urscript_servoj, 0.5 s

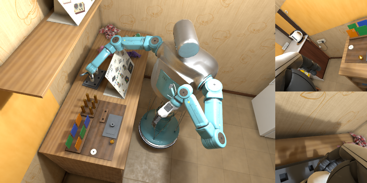R joints 67 60 -85 68 54 -89 130, 435 -576 92, 1 0 -100, -40 -92 0, 29, tips 14 23 125, 24 67 125, 6 68 125. L joints 84 44 -51 140 69 -115 80, 376 171 387, 0 0 -100, -100 0 0, 96, tips 15 12 123, 21 -106 124, 4 -106 125. Torso joints 378. Base. Camera 807 391 1271, -41 -41 -82, -77 63 7
servoj([1.1676, 1.0413, -1.4904, 1.1890, 0.9377, -1.5549, 2.2603]) # right
rq_move(177) # right
set_thumb([0.014, 0.023, 0.125]) # right
set_index([0.024, 0.067, 0.125]) # right
set_middle([0.006, 0.068, 0.125]) # right
servoj([1.4582, 0.7670, -0.8870, 2.4448, 1.2058, -2.0101, 1.3918]) # left
rq_move(0) # left
set_thumb([0.015, 0.012, 0.123]) # left
set_index([0.021, -0.106, 0.124]) # left
set_middle([0.004, -0.106, 0.125]) # left
set_torso([0.378])
set_base([0.000, 0.000, 0.0000])

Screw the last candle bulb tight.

servoj([1.1730, 1.2477, -1.5973, 1.4961, 0.7576, -1.2316, 1.9358]) # right
rq_move(149) # right
set_thumb([0.014, 0.019, 0.125]) # right
set_index([0.024, 0.074, 0.125]) # right
set_middle([0.006, 0.074, 0.125]) # right
servoj([1.4616, 0.7656, -0.8850, 2.4440, 1.2096, -2.0127, 1.3925]) # left
set_torso([0.377])
set_base([0.000, 0.000, -0.0001])
